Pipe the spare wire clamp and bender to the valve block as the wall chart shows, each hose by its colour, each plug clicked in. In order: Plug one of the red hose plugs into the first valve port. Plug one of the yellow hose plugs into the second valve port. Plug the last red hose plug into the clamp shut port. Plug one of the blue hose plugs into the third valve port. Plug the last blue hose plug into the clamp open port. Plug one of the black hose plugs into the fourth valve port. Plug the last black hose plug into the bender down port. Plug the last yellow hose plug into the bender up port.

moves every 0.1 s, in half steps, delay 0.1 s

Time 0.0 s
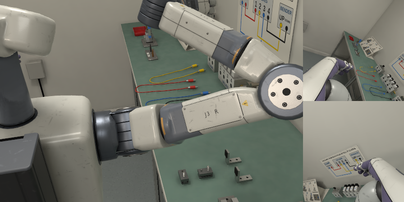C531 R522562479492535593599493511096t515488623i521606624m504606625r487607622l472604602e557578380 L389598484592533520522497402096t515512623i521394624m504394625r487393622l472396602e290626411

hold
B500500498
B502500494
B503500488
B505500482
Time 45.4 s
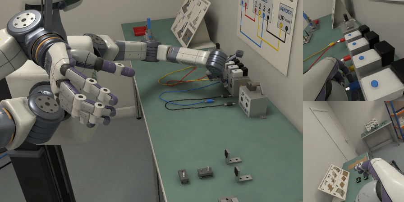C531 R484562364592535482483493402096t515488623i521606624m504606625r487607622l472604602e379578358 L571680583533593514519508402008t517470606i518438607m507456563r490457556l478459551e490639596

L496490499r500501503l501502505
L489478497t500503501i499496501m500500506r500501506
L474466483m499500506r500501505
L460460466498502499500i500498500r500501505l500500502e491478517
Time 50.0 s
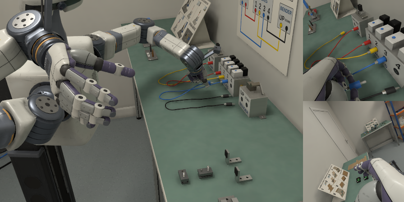C531 R484562364592535482483493402096t515488623i521606624m504606625r487607622l472604602e379579358 L549672571537593499513494401002t517466606i518442608m506457568r491460561l479460555e484619606

L501500615495500497500t501491495i502511494m500500497r499499497l500499498
L501498615493500498500t502488493i503513492m500500497l500499498
L503498614493498498500t502486492i503515491
L503500614495498497500t502484491i504517489m500499498r500499499l500499499
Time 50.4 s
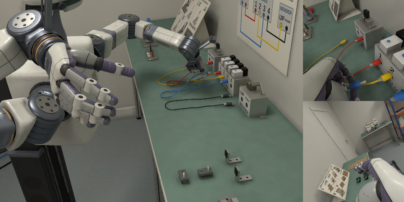C531 R484562364592535482483493402096t515488623i521606624m504606625r487607622l472604602e379579358 L550672594538592496513490401001t517466606i518443608m506457564r490459558l479459552e468616615

L502500616495498497500t502483490i504518488r500499499l500499499
L502500616495498497500t503481488i505520486m500499499
L501500615495500497500r500499499
L503500612495500497500
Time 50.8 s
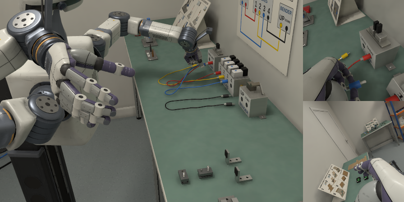C531 R484562364592535482483493402096t515488623i521606624m504606625r487607622l472604602e379579358 L551672618539592492514486402001t517466605i518443607m506455563r490458557l478458551e457613618

L503500612495498497500r500499499
L503508606495498497500
L503522591
L502534562498500499500
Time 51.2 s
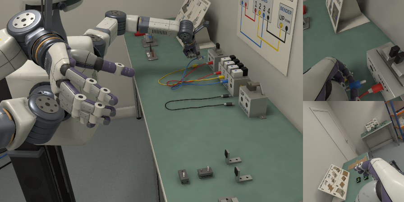C531 R484562364592535482483493402096t515488623i521606624m504606625r487607622l472604602e379579358 L551674642541591489514481403001t518465605i518443608m506455563r490457556l478458551e453612619

L504536526
L502528506
Lt501485491i504517489
L500502500t501490494i503513492m500499498r500499499l500499499
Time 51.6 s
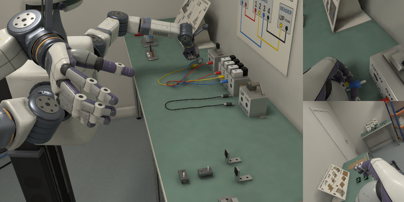C531 R484562364592535482483493402096t515488623i521606624m504606625r487607622l472604602e379579358 L552680646541590488514481403001t518465605i518443608m506455563r490457556l478458551e455613619

Lt500493496i502510494m500499499
hold
Lm500500501
hold
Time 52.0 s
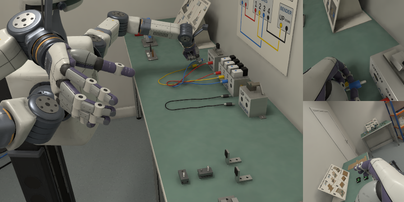C531 R484562364592535482483493402096t515488623i521606624m504606625r487607622l472604602e379579358 L552680646541590488514481403002t517466606i518442608m506454562r490457555l478457550e455613619

hold
L513500500501498502500
L524500503499496504500
L532500503
L530500503499498504500
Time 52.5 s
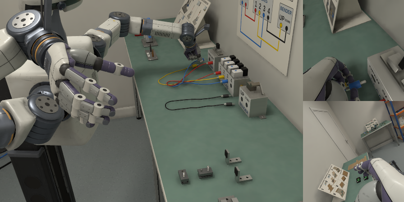C531 R484562364592535482483493402096t515488623i521606624m504606625r487607622l472604602e379579358 L554680646540591489516481403002t517466606i518442608m506454562r490457555l478457550e458614618

L525500501
L519498501e522498496
L515498502t500492495i502512493r499500501l501501501
L515498500t501489495i503514492
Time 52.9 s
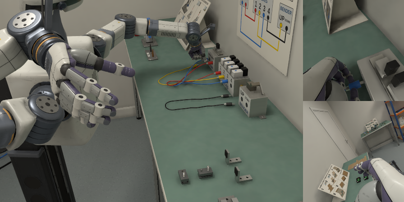C531 R484561364592535482483493402096t515488623i521606624m504606625r487607622l472604602e379578358 L559680647538592489517481403002t517466606i518442608m506454562r490457555l478457550e464615616

L512502498t501487493i503516490
L514500498t502485492i504517489
L516500497t503483490i504519487
L518500497t504482489i504520485
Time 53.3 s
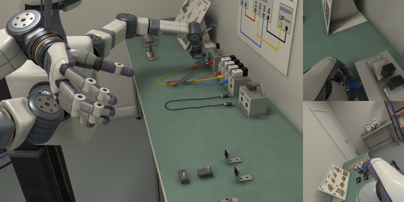C531 R484562364592535482483493402096t515488623i521606624m504606625r487607622l472604602e380579358 L560680647538592489518481403002t515465605i519442607m506454562r489457556l478458551e465615616

L518500497i505520486
L520500496
L522500496t505482490
L524498497
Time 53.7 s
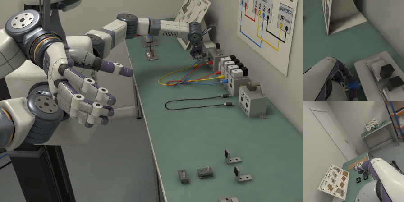C531 R483561364592534482483493402096t515488623i521606624m504606625r487607622l472604602e380579358 L561680647538592489518481403001t514465605i518442607m506454562r489457556l478458551e466615615

L526500496
L526500496
L526500496
L524500495
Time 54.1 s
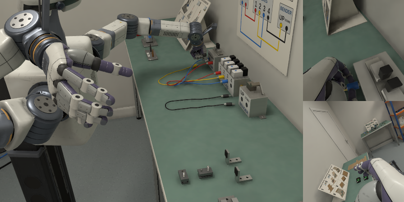C531 R483561364592534482483493402096t515488623i521606624m504606625r487607622l472604602e380579358 L561680648538592489518481404001t513465605i518442607m506454562r489457556l478458551e467616615

L511500497
L501500498
L501500498
L503500497500502500500t506482489i504520487
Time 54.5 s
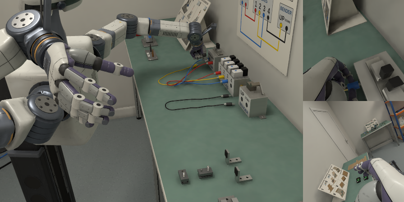C531 R484562364592535481483493402096t515488623i521606624m504606625r487607622l472604602e379579358 L561680647539592489517481403001t514465605i518442607m506454562r489457556l478458551e465615616

hold
hold
hold
Lt502490495i501511494
Lt499500500i500501500
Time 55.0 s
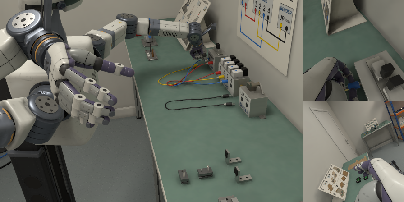C531 R484562364592535482483493402096t515488623i521606624m504606625r487607622l472604602e379579358 L560680647539592489517481403001t515465605i519442607m506454562r489457556l478458551e465615616

Lt500503500i500498500
Lt500504500i500497499
hold
Li500499500
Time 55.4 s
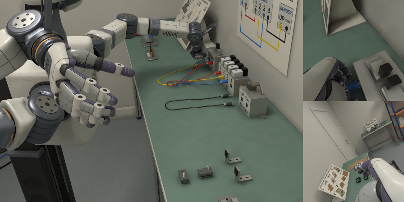C531 R484562364592535482483493402096t515488623i521606624m504606625r487607622l472604602e379579358 L561680647539591489517481403007t514469605i518439607m506454562r489457556l478458551e466615616

L498500499
L496500499500502500500t501500500
L493500498
L493500498500504500500i500499500m500501502r500501501l500501501
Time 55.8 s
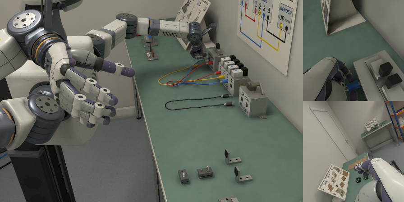C531 R484562364592535482483493402096t515488623i521606624m504606625r487607622l472604602e379579358 L561680647539591488516481403007t515469605i518438607m506454562r489457556l478458551e465615616

Lt501500500m500501505r500500503l500500503
Lt501500501m500501505l500500503
Lt502501501i500499500m500500506r500501504l500501503
Lt502496501i500504500m500501508r501503508l501502506
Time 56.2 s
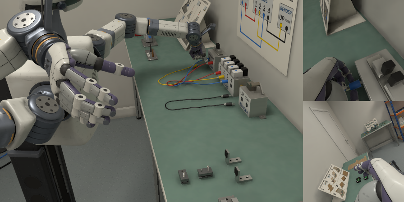C531 R484562364592535482483493402096t515488623i521606624m504606625r487607622l472604602e379579358 L560680647539591488515481403007t516469606i518437607m506456568r490457559l478459554e464615616

hold
Li500505500r500501504l501501504
Lt501498498i501503498m500500501
Lt501490494i502510494m500500498r500499498l500500498
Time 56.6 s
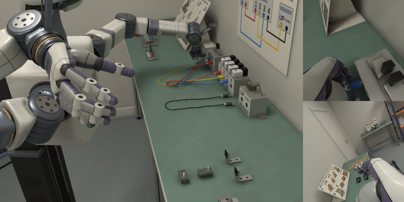C531 R484562364592535482483493402096t515488623i521606624m504606625r487607622l472604602e379579358 L560680647539591488515481403003t518466607i518440608m506457574r490460566l479461560e464615616

Lt502482489i504517489m500500497r500500497
Lt502480488i504518488m500500497r500500497l501500497
Lt503480488i504519488m500500497r500500497l501499497
Li504519489m500500497r500500497
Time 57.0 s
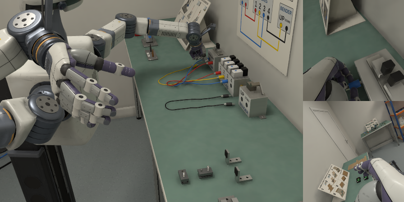C531 R484562364592535482483493402096t515488623i521606624m504606625r487607622l472604602e379579358 L560680647538591488515481403000t518464605i518441606m506457571r490460563l479461557e464615616

L504500499m500500497r500500497l500500498
L508500500m500500497r500500497l500500498
L510498499
L514498498i504519488m500500497r500499497l500499498
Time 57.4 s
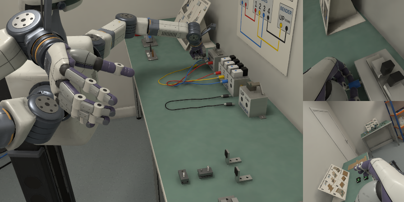C531 R484562364592535482483493402096t515488623i521606624m504606625r487607622l472604602e379579358 L560680647538592488515481403000t517464605i518441607m506457567r490460559l479460554e464615616

L516500499
L516500499
L518500499t504481489m500499498r499499499l500499499
L520500498
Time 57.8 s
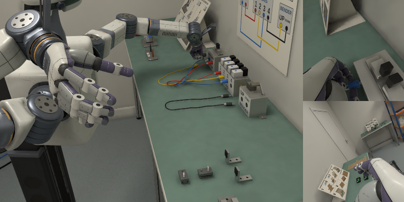C531 R484561364592534482483493402096t515488623i521606624m504606625r487607622l472604602e380579358 L561679647538592488515481403000t516464605i518441607m506457565r490459557l478459552e465615616

L522500497
L524500497t505481488m500499499r500499499l500500499
L524500497
L524500497
